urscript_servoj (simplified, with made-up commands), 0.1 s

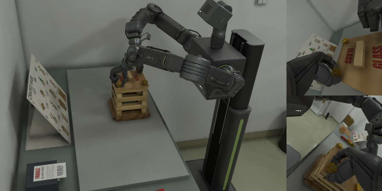R joints 122 54 -107 118 128 -58 -31, 404 -103 1057, 0 -2 -100, 4 100 -2, 32, tips 13 17 104, 20 62 106, 5 61 105, -8 34 54, -18 34 47. L joints 125 29 -114 102 101 -47 30, 525 19 1054, -1 2 -100, -75 67 2, 21, tips 12 -22 105, 20 -56 105, 5 -56 105, -8 -33 51, -17 -33 46. Torso joints 663. Base. Camera 770 1274 1788, -24 -82 -53, -97 25 5
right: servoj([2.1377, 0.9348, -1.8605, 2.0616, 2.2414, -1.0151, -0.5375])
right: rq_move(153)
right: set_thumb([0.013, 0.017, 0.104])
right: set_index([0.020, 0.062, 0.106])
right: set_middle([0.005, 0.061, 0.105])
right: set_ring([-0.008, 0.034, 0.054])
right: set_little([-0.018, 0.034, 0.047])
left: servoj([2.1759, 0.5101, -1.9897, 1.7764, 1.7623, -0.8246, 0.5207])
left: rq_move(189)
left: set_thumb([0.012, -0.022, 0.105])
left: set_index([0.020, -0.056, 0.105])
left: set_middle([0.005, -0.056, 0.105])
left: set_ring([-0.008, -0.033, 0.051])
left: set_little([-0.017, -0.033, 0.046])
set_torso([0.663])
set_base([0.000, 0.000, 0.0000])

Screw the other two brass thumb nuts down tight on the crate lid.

right: servoj([1.9681, 0.8007, -1.7298, 1.8345, 2.4625, -1.3466, -1.1724])
right: rq_move(152)
right: set_thumb([0.012, 0.017, 0.104])
right: set_ring([-0.008, 0.034, 0.056])
right: set_little([-0.018, 0.034, 0.048])
left: servoj([1.9026, 0.5385, -1.7050, 1.5351, 2.1365, -1.0387, -0.4879])
left: rq_move(236)
left: set_thumb([0.014, -0.034, 0.102])
left: set_index([0.019, -0.051, 0.103])
left: set_middle([0.005, -0.049, 0.103])
left: set_ring([-0.008, -0.033, 0.049])
left: set_little([-0.017, -0.033, 0.044])
